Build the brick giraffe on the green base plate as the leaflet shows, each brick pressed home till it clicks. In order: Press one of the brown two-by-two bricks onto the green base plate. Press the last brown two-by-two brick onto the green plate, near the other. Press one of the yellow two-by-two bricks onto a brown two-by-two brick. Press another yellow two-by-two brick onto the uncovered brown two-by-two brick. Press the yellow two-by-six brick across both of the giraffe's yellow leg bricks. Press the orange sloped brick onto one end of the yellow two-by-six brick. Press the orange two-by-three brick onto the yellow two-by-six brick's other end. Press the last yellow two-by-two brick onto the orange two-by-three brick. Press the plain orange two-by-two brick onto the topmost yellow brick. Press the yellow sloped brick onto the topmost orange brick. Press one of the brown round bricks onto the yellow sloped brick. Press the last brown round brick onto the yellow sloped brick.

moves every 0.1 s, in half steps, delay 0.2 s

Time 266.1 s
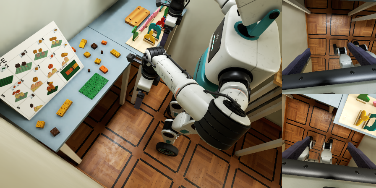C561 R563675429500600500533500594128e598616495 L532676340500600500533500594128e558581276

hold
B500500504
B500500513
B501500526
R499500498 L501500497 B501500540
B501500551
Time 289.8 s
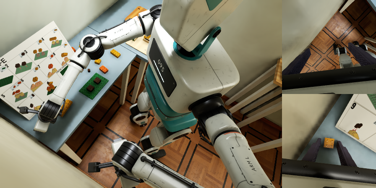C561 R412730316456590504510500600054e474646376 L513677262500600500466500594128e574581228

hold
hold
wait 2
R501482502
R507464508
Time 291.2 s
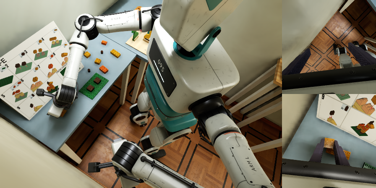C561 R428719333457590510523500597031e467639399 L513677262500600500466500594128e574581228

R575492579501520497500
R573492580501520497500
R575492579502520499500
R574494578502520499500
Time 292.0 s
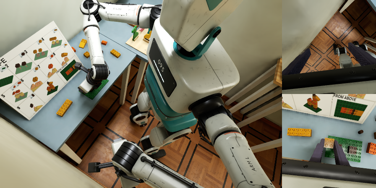C561 R461715368461590521549501587031e469639426 L513677262500600500466500594128e574581228

R506516506
hold
hold
R500500500
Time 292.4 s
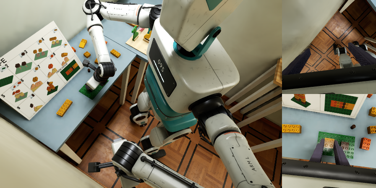C561 R465719372462590522550500587031e470641427 L513677262500600500466500594128e574581228

R500502500
R501510502
R501516502
R500516500
R500512500
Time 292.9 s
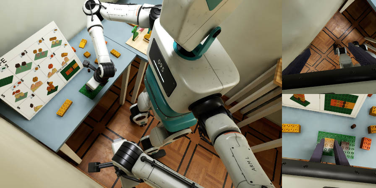C561 R465720372462590522550500587031e470642427 L513677262500600500466500594128e574581228

R500510500
R500510500499500498500
R500518500
R498528501498500497500
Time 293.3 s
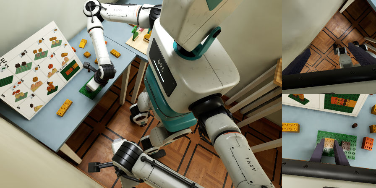C561 R465723372462590522550500587031e470643427 L513676262500600500466500594128e574581228

R499526503
hold
hold
hold
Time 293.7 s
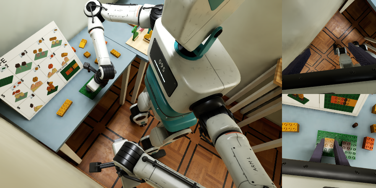C561 R465723372462590522550500586031e471643427 L513676261499600500466500594128e574581228

R500514500499500498500
R500504500500500500515
R500502500
hold
hold
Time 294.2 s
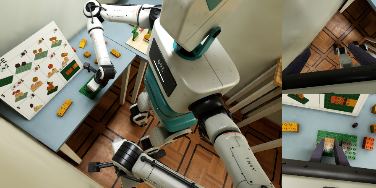C561 R465723372462590522550500586031e470643427 L513677262500600500466500594128e574581228

hold
hold
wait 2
R498478501
R496454505500500500508
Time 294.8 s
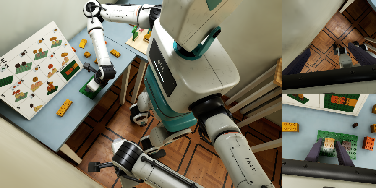C561 R465724372462590522550500586046e471643427 L513676262500600500466500594128e574581228

R488430511
R480414521
R475408528497502495500
R473408529495504491500
